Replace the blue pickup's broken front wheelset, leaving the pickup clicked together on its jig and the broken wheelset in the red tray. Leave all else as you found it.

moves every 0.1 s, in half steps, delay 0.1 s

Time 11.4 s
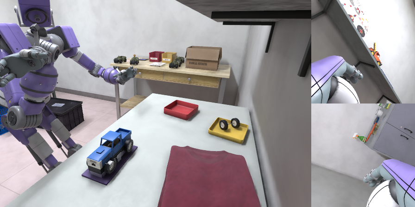C522 R414524368567496426430530435096t515488623i521606624m504606625r487607622e370587414 L456560503479483404410542512096t515512623i521394624m504394625r487393622e387578596

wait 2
Ri501500500r500489501
Ri502500500m501500500r500458494
Ri502500500m502500500r502437467
Rm502500500r503451448
Rr502479458
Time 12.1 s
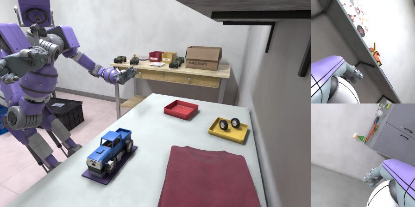C522 R414524368567496426430530435096t515488623i523605624m505606625r488561613e370587414 L456560503479483404410542512096t515512623i521394624m504394625r487393622e387578596

Rr501497480
Rr500499493
Ri500498501r500500495
R507502503500494502500t500506501i500491501m500494500e504504510 L500500498502498500500
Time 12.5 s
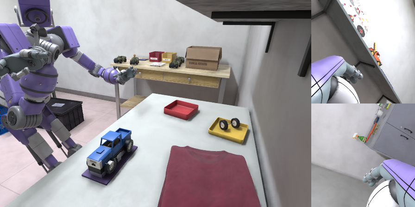C522 R414524368567496426430530435096t515488623i523606624m506606625r490540570e370587414 L456560503479483404410542512096t515512623i521394624m504394625r487393622e387578596

R515504506503486508500t500511501i500486501m500488500e506506513 L497502496504498501500
R526508508506476511500t500512501i501488500m500488500 L495504495509496503500
R532508511507470515500t500513500i501491500m500488500 L493504493511494504500
R537510512507466517500t500505500i500496500m500495500 L492504489513494504500
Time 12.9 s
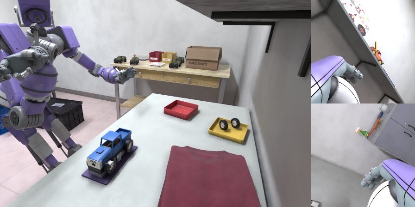C522 R418525369574500432435528430080t515498624i523592626m506596625r490540566e371588416 L456560503481486403410541512096t515512623i521394624m504394625r487393622e387577598

R539510512507464517500t500506500i500497500m500495500 L492504487515492506500
R540510511507464517500t500505500m500498500e502492489 L492504487515492506500
R541510513507464517500t500515500i500494500m500493500r500501498e504490487 L492506487515492506500
R540510511507464517500t500503500i500499500m500498500r500501500e508488486 L492506487517492505500
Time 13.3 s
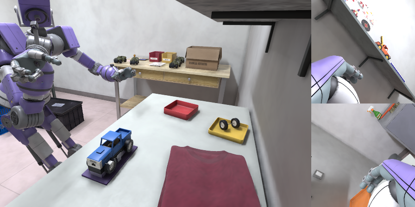C522 R427528372587513453451525416066t515507624i524587626m506588625r490540566e371586415 L454562500486496401408536511096t515512623i521394624m504394625r487393622e386575601

R540510511507464517500t500497500i500501500r500500501e510488490 L492506487517492505500
R539510512507464517500e510486490 L492504487517492505500
R537512514507464517500e508488488 L490506488515492506500
R535514514505464515500 L492506487515492506500
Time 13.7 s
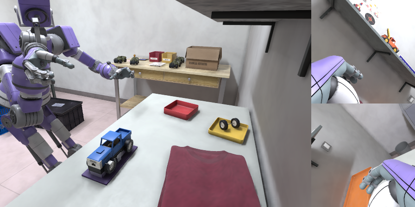C522 R435531376594526478471525407062t515509624i524586626m506586625r490540566e373584413 L453563497492507401406531510096t515512623i521394624m504394625r487393622e386571603

R533516515502464514500 L491504485517492505500
R531518517500462514500 L491504485517492505500
R530518519500462512500 L489506486517492505500
R524518520500462510500 L489506486517492505500
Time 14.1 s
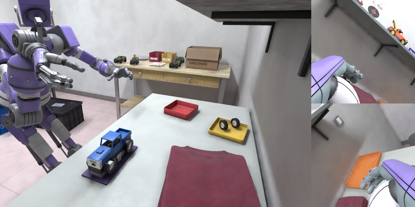C522 R443535380593537504494525403063t515508624i524586626m506586625r490540567e374582411 L451565495498519402404526507096t515512623i521394624m504394625r487393622e388567605

R522522523498462511500 L492504487517492505500
R518524523495462509500 L492504487515492506500
R517524526495462509500 L491506485515492506500
R513526526495462507500 L491506485515492506500
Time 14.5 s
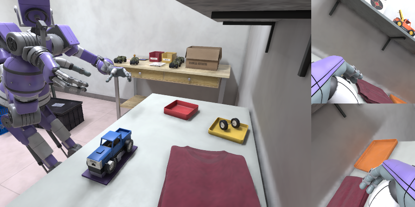C522 R447539386585544528519524405063t515508624i524586626m506586625r490540567e373582410 L450566492503530405403522504096t515512623i521394624m504394625r487393622e392564605

R511526527495462505500 L491504485517492505500
R509528529493460505500 L491506485517492505500
R507530531492460503500 L491506485517492505500e528492485
R505530532492462501500 L491506485517492505500
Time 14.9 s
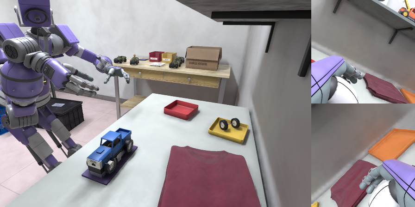C522 R449545393572550549544521413063t515508624i524586626m506586625r490540567e371582409 L448568489507541409402518501096t515512623i521394624m504394625r487393622e396563603

R501530532492462501500 L491504485517492505500
R500530533490462500500 L491504485515492506500
R498530535490462500500 L491506485515492506500
R496532537490460500500 L491506485517492505500
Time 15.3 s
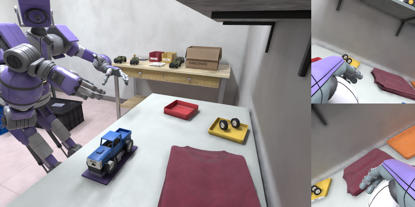C522 R449552400556554563567516427063t515508624i524586626m506586625r490540567e368584409 L446570486511552415401514496096t515512623i521394624m504394625r487393622e402563599

R494532536489462498500 L491506485517492505500
R494534538489460496500 L493506483517492505500
R494534538489462496500 L493506483517492505500
R494532538491462497500 L491506485517492505500
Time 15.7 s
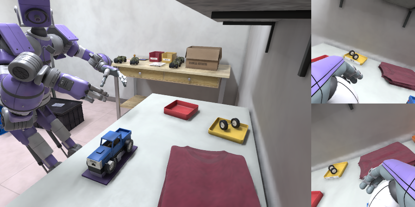C522 R447559408537559572585510448063t515508624i524586626m506586625r490540567e366586409 L445571483513562423401511492096t515512623i521394624m504394625r487393622e407564591

R493532540489462498500 L491506485517492507500
R492532538489462496500 L493506485515492506500
R492532538489462496500 L493506483515492506500e530496452
R492532538489462498500 L491506483517492505500e528494453
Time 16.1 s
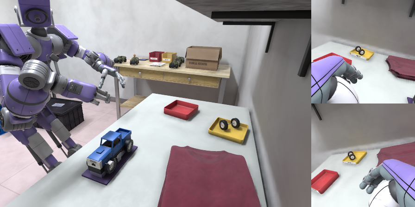C522 R445566416518564575596505473063t515508624i524586626m506586625r490540567e365586410 L443573481515571432401508487096t515512623i521394624m504394625r487393622e413565582

R493532540489462498500 L491504485517492505500e526494451
R493532540489462496500 L494504487513494504500
R493534540489462496500e503496495 L494504489511494504500
R494526534491468497500 L497502492509496503500
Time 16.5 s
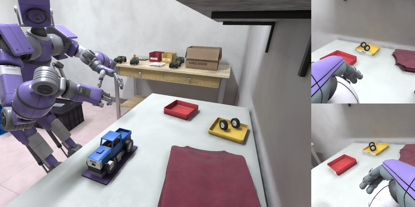C522 R443573425499569572600501501063t515508624i524586626m506586625r490540567e365586410 L441574478516579441402506482096t515512623i521394624m504394625r487393622e418564572

R494522525494476499500 L497504492509496503500
R497514517496484499500 L497504494
hold
hold
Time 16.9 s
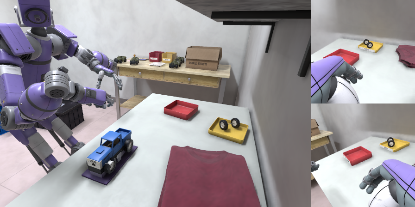C522 R441578430487573567598500520063t515508624i524586626m506586625r490540567e366586410 L441575476516583446402505480096t515512623i521394624m504394625r487393622e420564567

hold
B503500496
B510500484
B521499469
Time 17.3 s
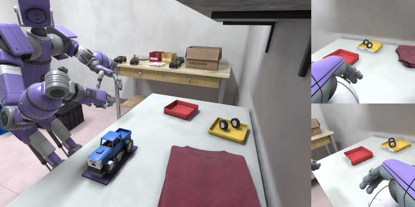C522 R441578429487573567598500519063t515508624i524586626m506586625r490540567e366586410 L441575475515582446402506481096t515512623i521394624m504394625r487393622e421564567

B531498453
B539497441
B544496434
B549495427
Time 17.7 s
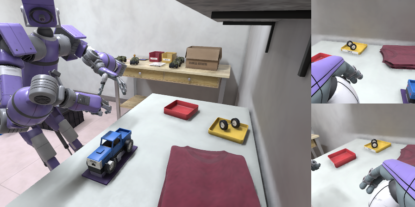C522 R443578411497573568600500505063t515508624i524586626m506586625r490540567e366586403 L449575457507582444400505495096t515512623i521394624m504394625r487393622e439564553

B549495426
B547496429
B541497437
B535497447
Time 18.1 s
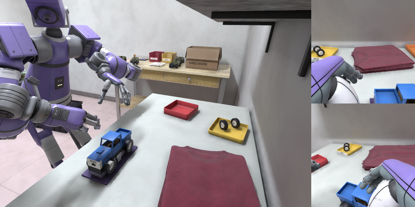C522 R441578384511573567599500484063t515508624i524586626m506586625r490540567e364586392 L457575427495583444401505516096t515512623i521394624m504394625r487393622e467564523

B527498459
B516499475
B506499490
hold
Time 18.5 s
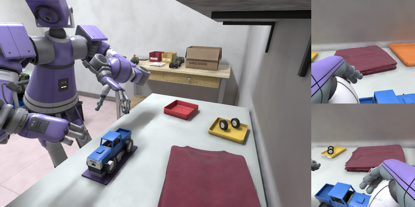C522 R438578370518573566596500474063t515508624i524586626m506586625r490540567e361586386 L458576411489583445404505526096t515512623i521394624m504394625r487393622e480564503

hold
hold
hold
hold
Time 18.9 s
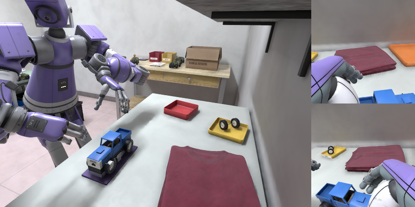C522 R437578371518573566597500474063t515508624i524586626m506586625r490540567e361586386 L457575412490582444404505526096t515512623i521394624m504394625r487393622e480564502

hold
R512514500498504500500 L514504477497504496500
R528528497496506501500 L530508452494506491500
R542544497494510503500 L545510429490510488500
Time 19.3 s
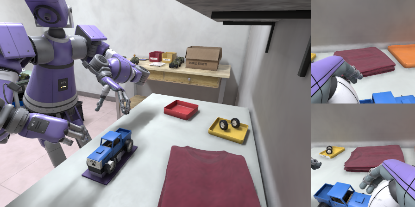C522 R439580371519574565596500472063t515508624i524586626m506586625r490540567e361586386 L459576409490582444404508528096t515512623i521394624m504394625r487393622e480564502

R552554495492512503500 L552510414487512484500e501492484
R552560497490514502500 L555512409487514482500e500490478
R549558500490512502500 L554514412487514482500e496496474
R534550506494508501500 L538526439490510488500e491508483
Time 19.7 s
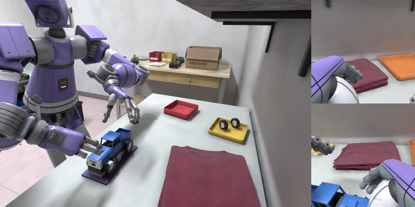C522 R449591370522578559593500464063t515508624i524586626m506586625r490540567e364588390 L470578391494578438409521535096t515512623i521394624m504394625r487393622e480563498

R518540509498504500500 L521536468e491514493
R508534511 L508540486
R504526510 L501538496498500498500
R501516506 L500538500
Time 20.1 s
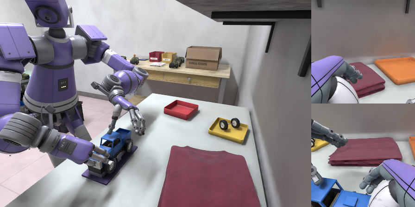C522 R453599371523579557593500462063t515508624i524586626m506586625r490540567e365591394 L474585384495576436411525537096t515512623i521394624m504394625r487393622e478565496

L500534500
L498534498
Lt494499500
Lt491500500
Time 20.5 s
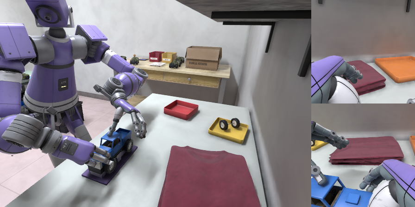C522 R453600372523579557593500462063t515508624i524586626m506586625r490540567e365592395 L475587385493575435410524537096t522512623i521394624m504394625r487393622e477567498

Lt489499500
Lt488499499
Lt487500499
R501500496 Lt486500499
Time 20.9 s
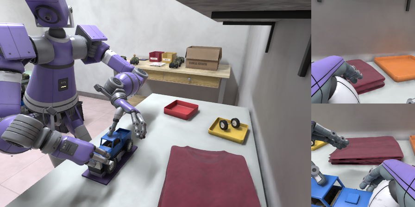C522 R453600372524579557592500462063t515508624i524586626m506586625r490540567e365592395 L475587385492576435410523538096t521512623i521394624m504394625r487393622e477567498

R501500494 Lt485500499
Lt483499499
Lt482498499
R502500498 Lt481497500
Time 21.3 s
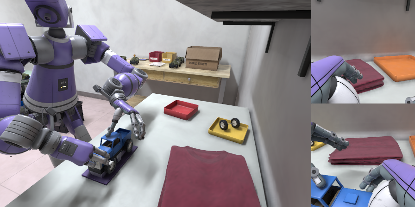C522 R453600372524579557592500462063t515508624i524586626m506586625r490540567e365591394 L474588385492575435410523537096t523514622i521394624m504394625r487393622e477567497

Lt480496499
Lt477496499
Lt476495499
Rt500503500i500497500m500497500 Lt475495498
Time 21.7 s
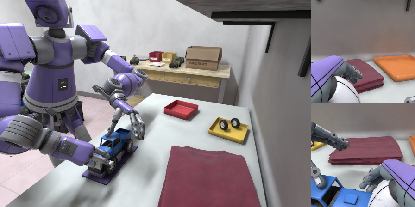C522 R453600371524579557592500462063t515508624i524586626m506586625r490540567e365591394 L474588384492575435410523537096t521514623i521394624m504394625r487393622e477567497

R502504500t500505500i500496500m500495500
R504506497i500496500m500495500 Lt475495498
Rt500504500i500495500m500495500 Lt474494498
Rt500504500i500495500m500495500
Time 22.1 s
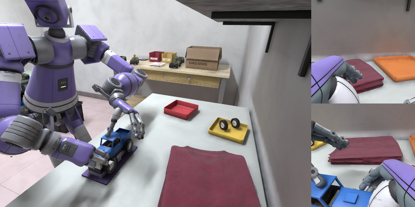C522 R453601371524579557592500462055t515512624i524582626m506581625r490540567e365591395 L474587384492575435410523537096t520513623i521394624m504394625r487393622e477567497

Rt500504500i500495500m500495500 Lt473494497
Rt500504500i500499500m501500500 Lt474494498
Rt500507499i499496499m500496499r500500499
Rt501521496i499489498m500489497r500500497 Lt473493497
Rt503534490i498481496m499482494 Lt472493497
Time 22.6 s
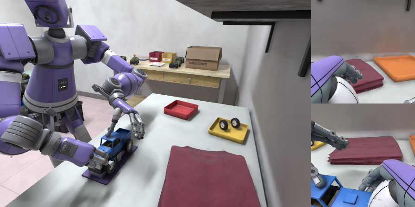C522 R453601371524579557592500462048t515516624i524579625m506579625r490540566e365591394 L473587384492575435410522537096t519513623i521394624m504394625r487393622e477567497

Rt503536489i498480496m499480494r500500497 Lt473493497
Rt503537488i498479496m499479494r500500497
Rr500500497
Rr500500497 Lt473493497
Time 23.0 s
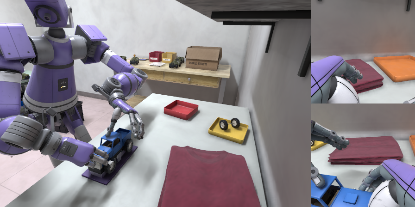C522 R453601372524579557593500462046t515517624i523578625m506578625r490540562e365591395 L473587384492575434410522537096t518513623i521394624m504394625r487393622e477567496

Rt504537488r500501497 Lt472493496
R502502500
Rr500501497
Lt473493497
hold
